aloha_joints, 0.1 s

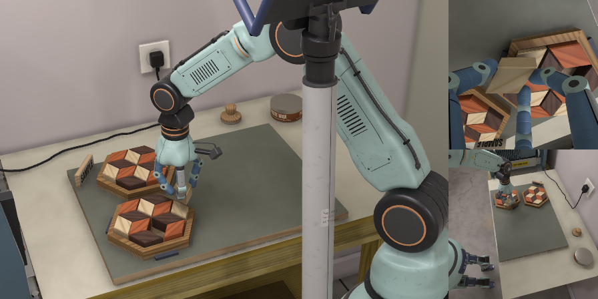R joints -41 30 96 -6 49 -73, 386 341 109, 0 0 -100, -45 89 1, 31, tips 0 -41 147, 13 8 145, -12 8 146. Torso joints 289. Base. Camera -928 630 1111, 80 -24 -55, -30 -96 -1
[-0.711, 0.521, 1.681, -0.099, 0.849, -1.268, 0.22, 0.000, -0.041, 0.147, 0.013, 0.008, 0.145, -0.012, 0.008, 0.146, 0.289, 0.000, 0.000, 0.000]

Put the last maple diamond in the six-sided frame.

[-0.795, 0.528, 1.685, -0.097, 0.845, -1.263, 0.12, 0.000, -0.033, 0.145, 0.012, 0.004, 0.144, -0.010, 0.001, 0.143, 0.289, 0.000, 0.000, 0.000]
